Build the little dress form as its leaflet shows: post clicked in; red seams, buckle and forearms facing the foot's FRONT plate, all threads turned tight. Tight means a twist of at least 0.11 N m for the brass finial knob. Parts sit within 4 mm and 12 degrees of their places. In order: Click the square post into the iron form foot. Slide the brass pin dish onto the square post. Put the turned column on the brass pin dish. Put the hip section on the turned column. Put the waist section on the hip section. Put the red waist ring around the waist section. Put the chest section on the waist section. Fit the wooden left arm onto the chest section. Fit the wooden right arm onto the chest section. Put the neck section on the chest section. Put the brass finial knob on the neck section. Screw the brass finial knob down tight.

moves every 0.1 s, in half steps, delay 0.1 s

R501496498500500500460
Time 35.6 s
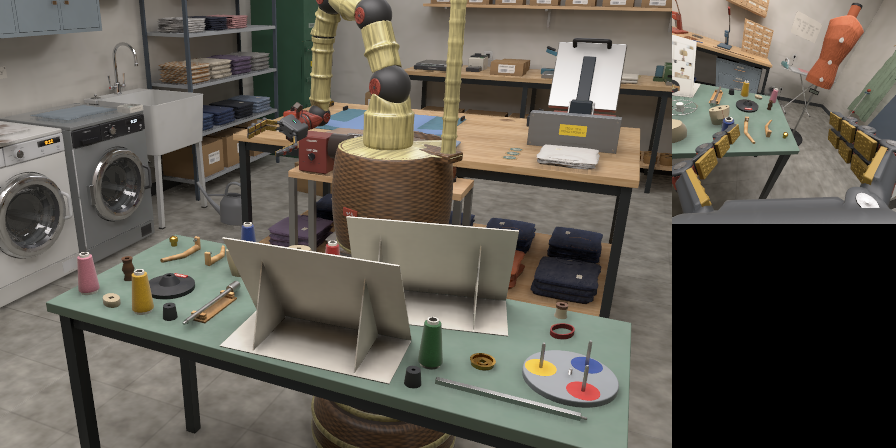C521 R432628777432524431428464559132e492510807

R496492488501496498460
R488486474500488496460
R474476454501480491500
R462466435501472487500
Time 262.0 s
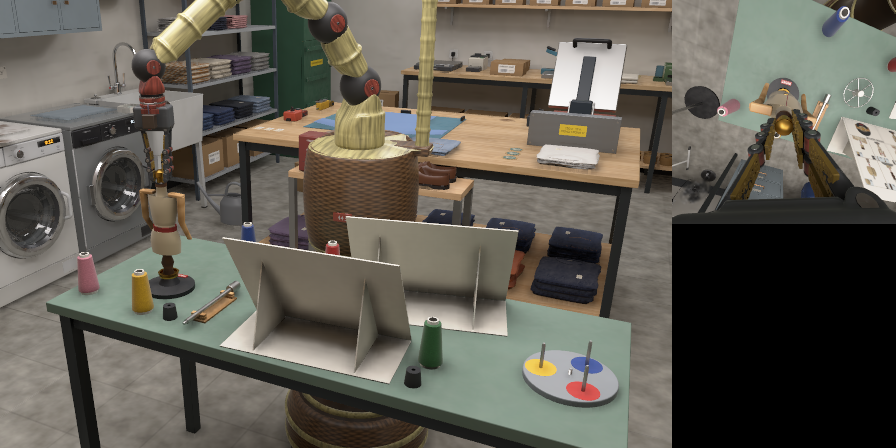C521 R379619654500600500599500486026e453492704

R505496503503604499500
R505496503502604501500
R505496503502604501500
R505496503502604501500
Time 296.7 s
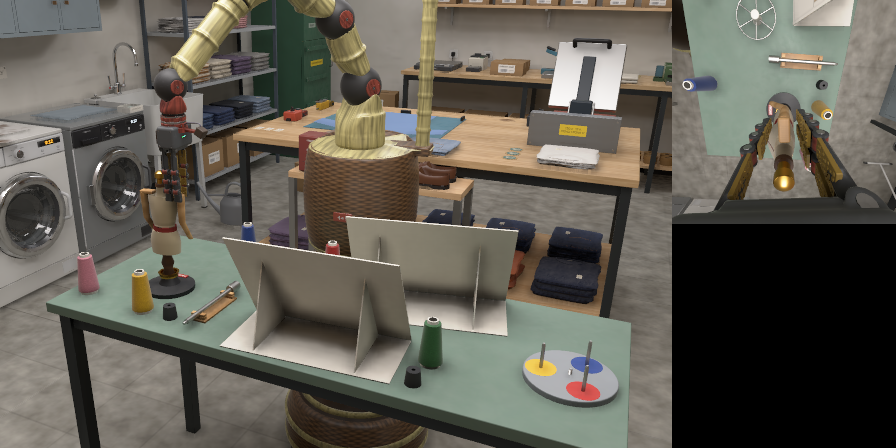C521 R392630650499600499470499405041e457494701

R502448504
R501424505
R500412507
R488402509499502497500
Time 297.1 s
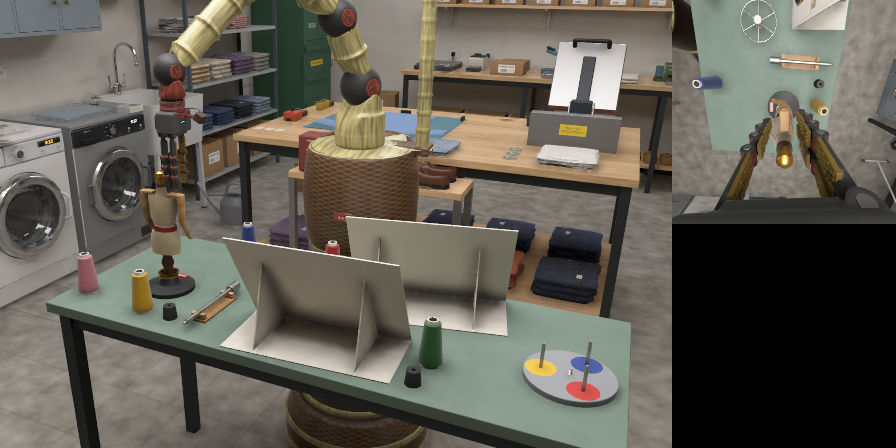C521 R392619650499600499470498405041e460489704

R470402515500504496500
R445422525497508493500
R427450531495512492500
R425504531495512492500
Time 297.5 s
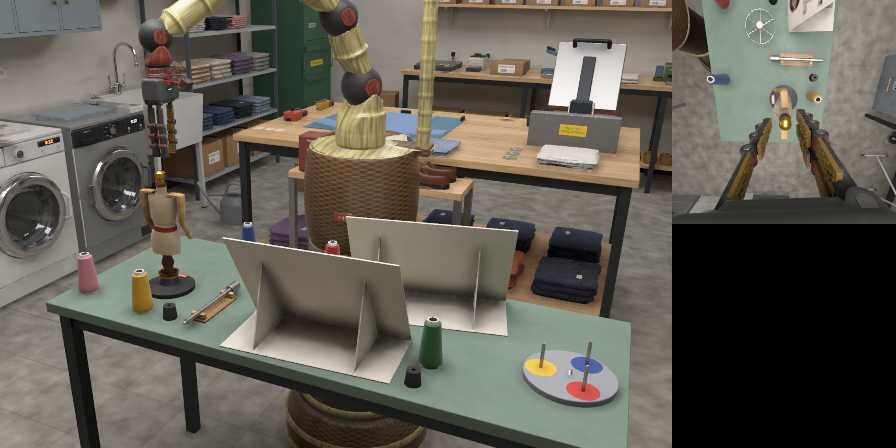C521 R383600654502600496466497406041e462485709

R431552528495510492500
R449578523494508494500
R463576518495506497500
R480556514
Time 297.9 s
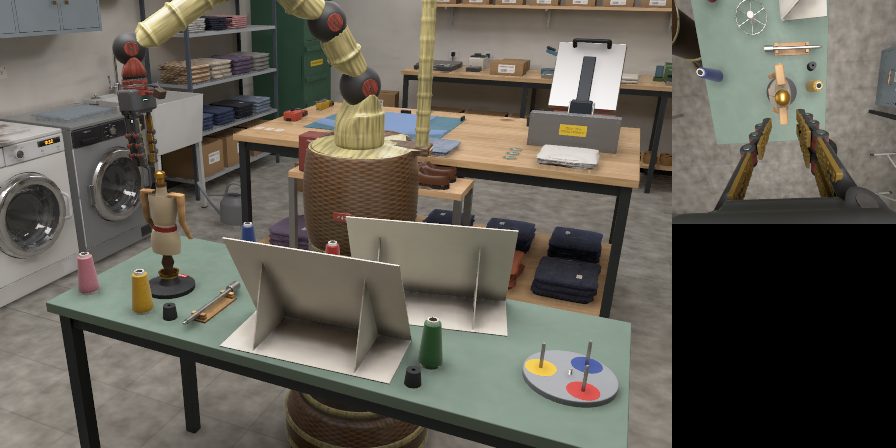C521 R368611659507599492459496409041e448494710

R489536510499502502500
R497516505499502502500
hold
hold
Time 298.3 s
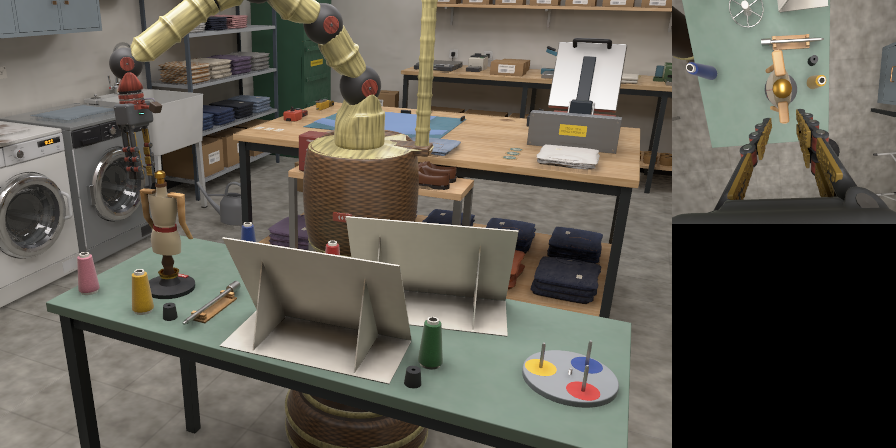C521 R366619661508599492458495409041e443499709

hold
R502510501502498501500
R499522502503498502500
R499532502503498502500
R499532502505496503500
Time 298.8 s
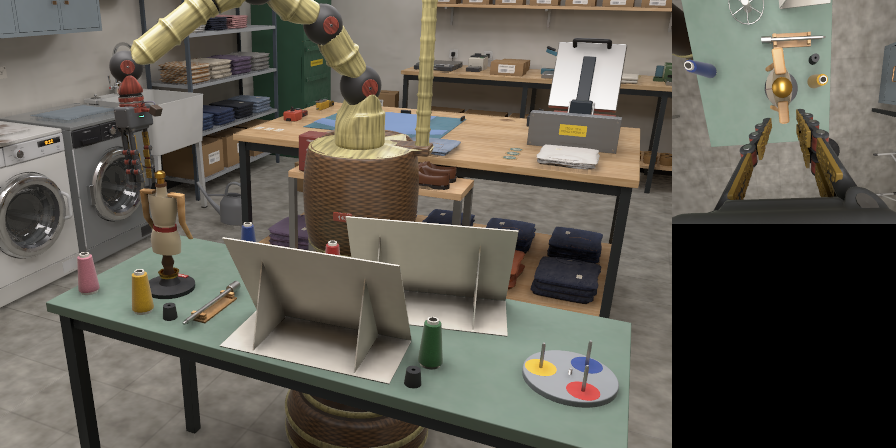C521 R365622661507600493459496409041e442501708

R499532502505496503500
R499526502503498502500
R502520504502498501500
R503510502
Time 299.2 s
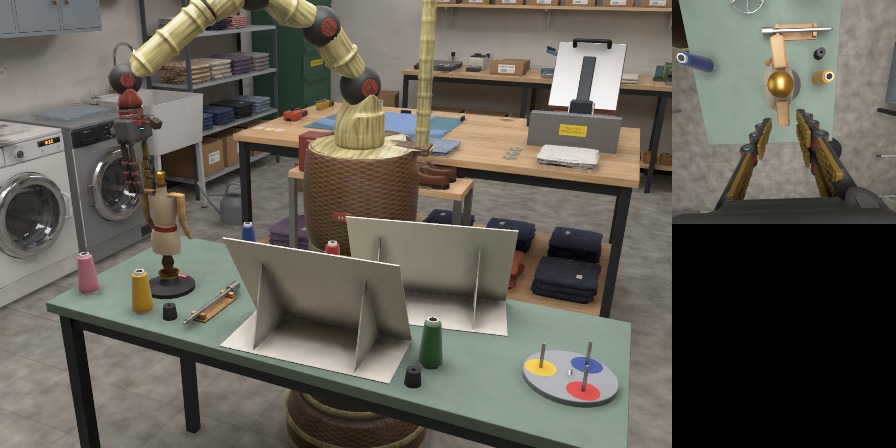C521 R364629661506600496461499408041e440505706

R504502500
hold
hold
R502496501499500502469
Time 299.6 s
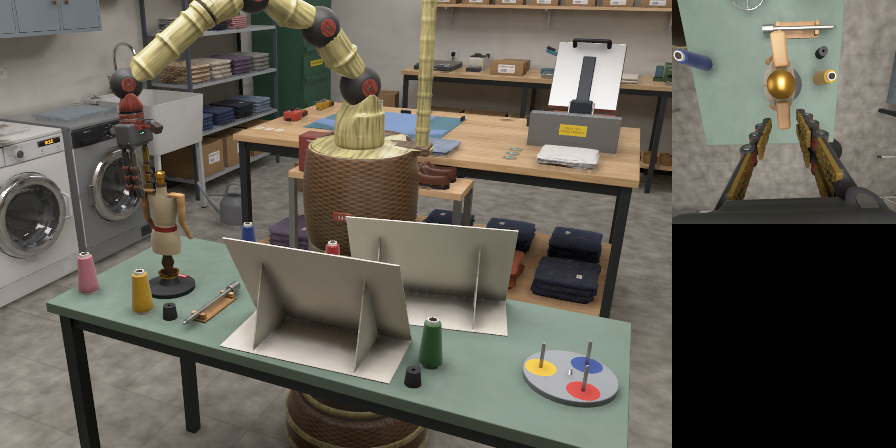C521 R364631661506600497461499408041e440505706

hold
R503496502500500500500
hold
hold
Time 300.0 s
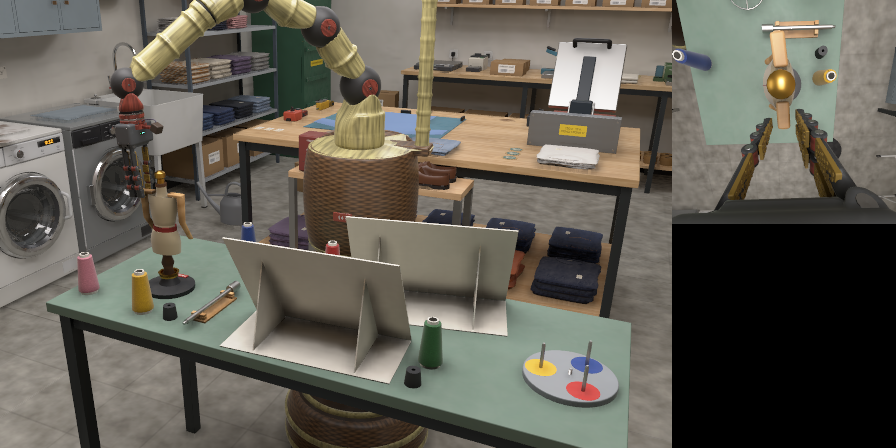C521 R364631661505600496461499408035e440505706

hold
hold
hold
hold
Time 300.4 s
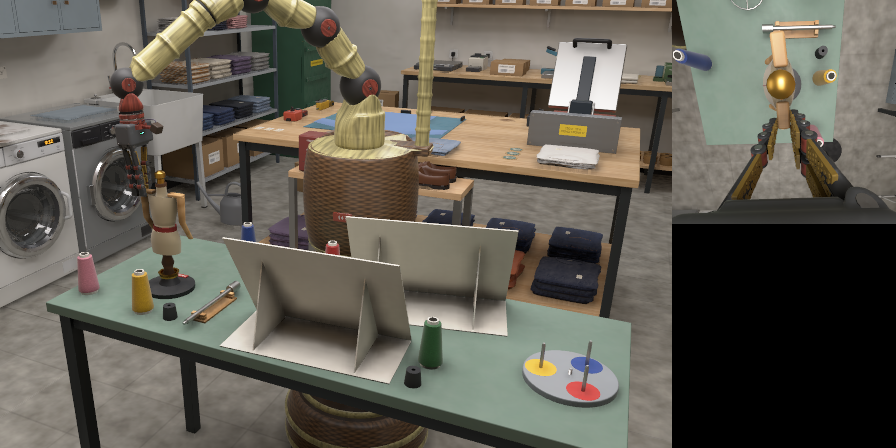C521 R364631661505600496461499408020e440505706

hold
hold
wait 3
R504494500502496504500
R504494498505492508500
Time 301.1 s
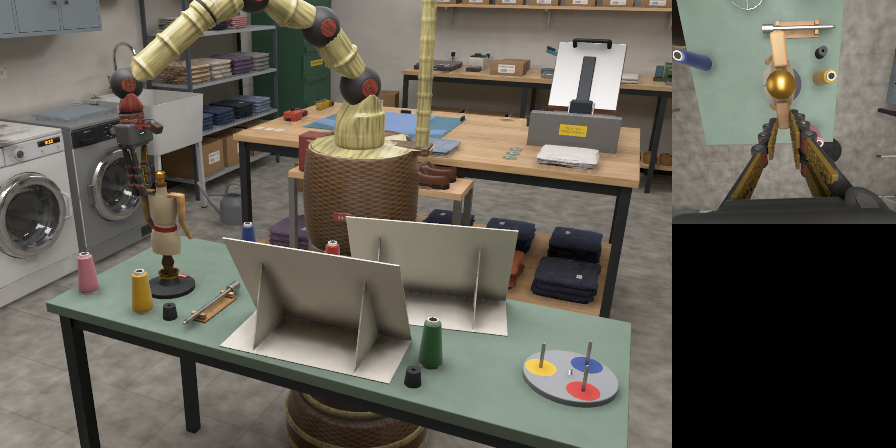C521 R364631661505600496461499408019e440505706

R505492496504490509500
R504494498504490509500
R504498500502490504500
R504500500500492500500
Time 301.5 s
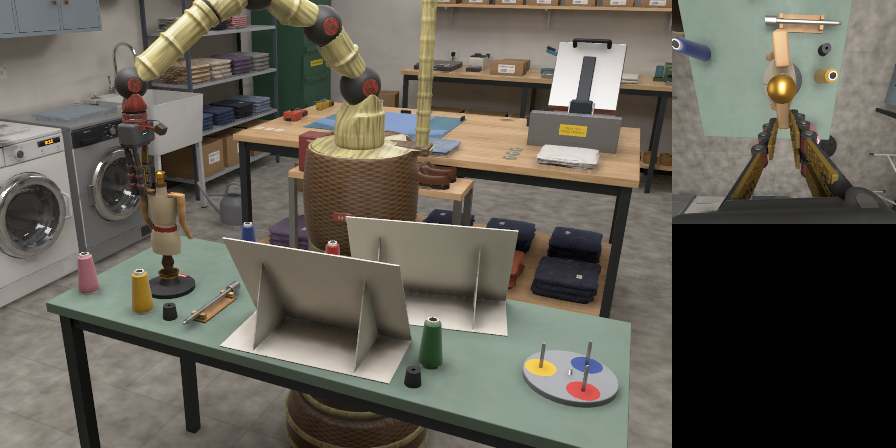C521 R364631660499600500468499405019e442504704

R503500502500496500500
R503498502500498500521
hold
hold
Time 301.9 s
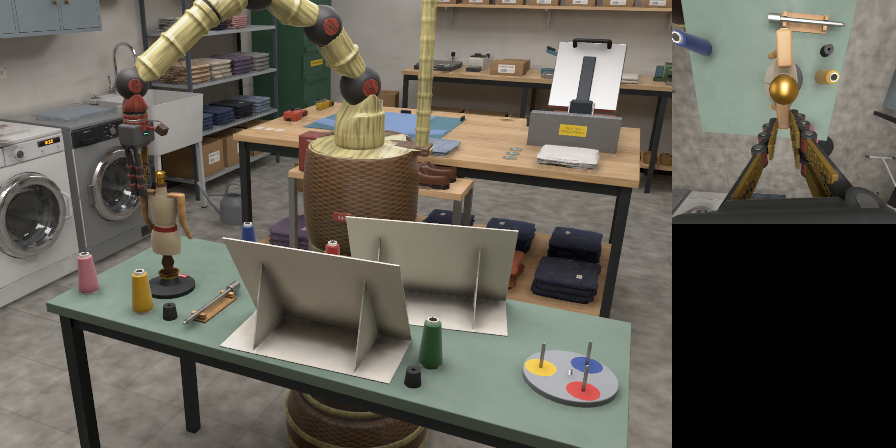C521 R364631660499600500471499404019e442504704

hold
hold
hold
hold
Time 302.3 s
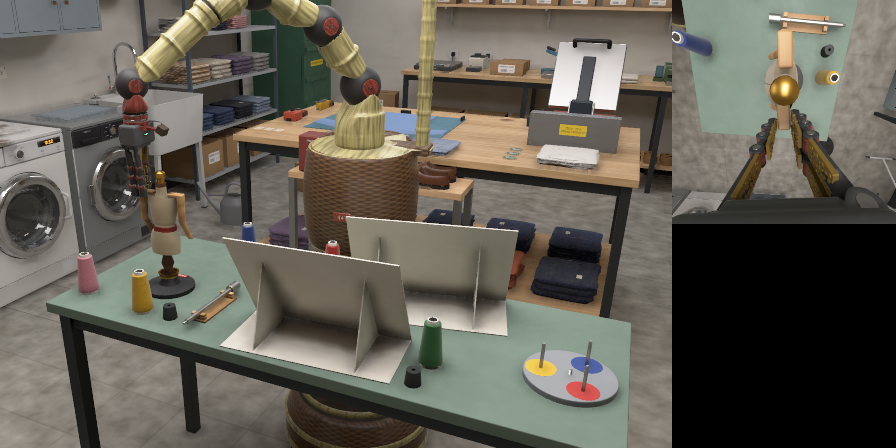C521 R365631660499600500472500404027e442504704

hold
hold
hold
R503478502
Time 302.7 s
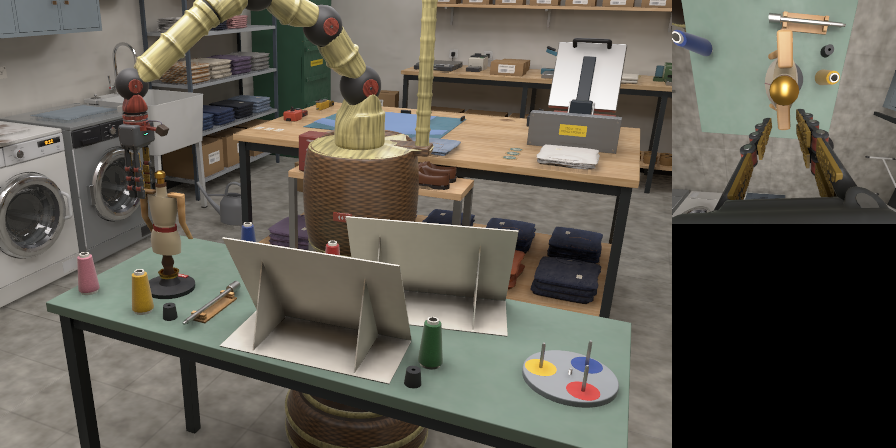C521 R364631660499600500472500404040e442504704

R503456502500500500540
R506434506500500500540
R514424511500500500540
R530420520500500500540
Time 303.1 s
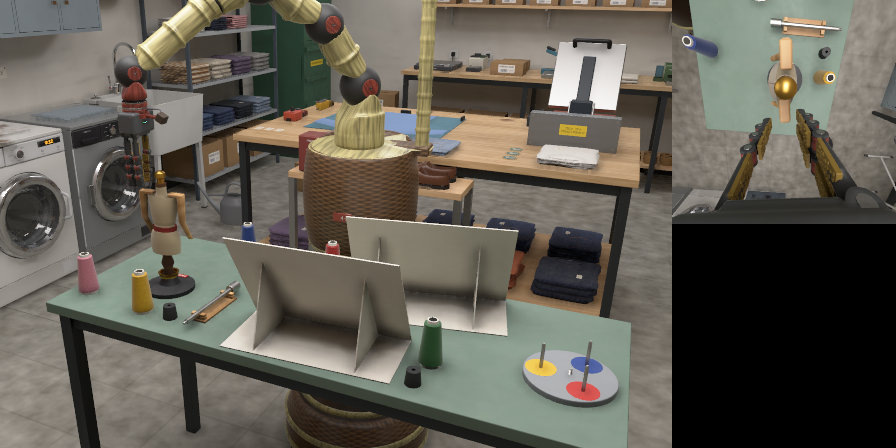C521 R365621660499600500472500404040e445500706

R548422529500500500540
R555424533500500500540
R556430532501500498540
R544448524501500498540
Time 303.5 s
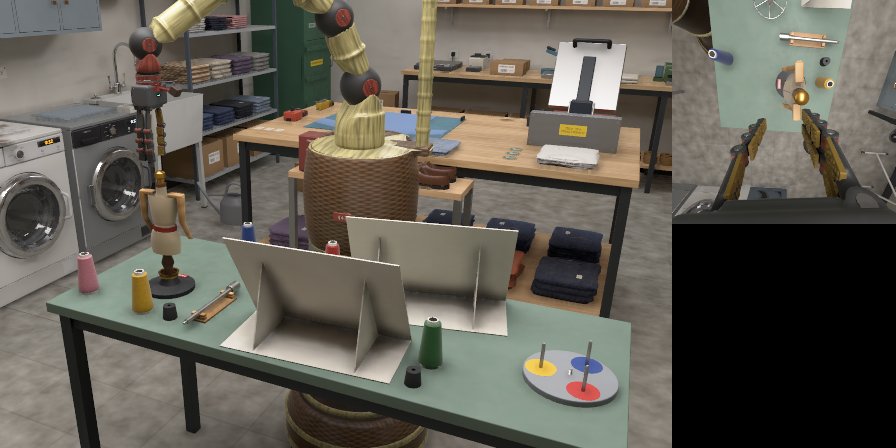C521 R375605666498600499472499404062e456488712

R527466517501500498540
R514484508501500498540
R505494503501500498540
R503496502501500498539
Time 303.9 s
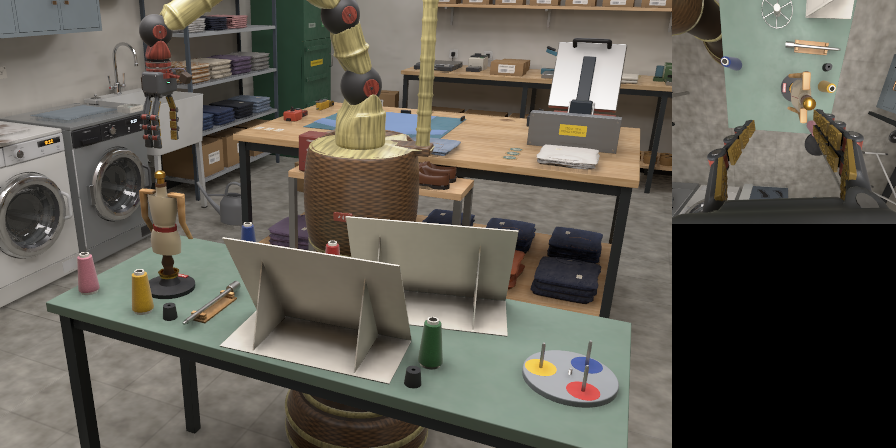C521 R379599669499600500472499404098e462482716

hold
hold
hold
hold
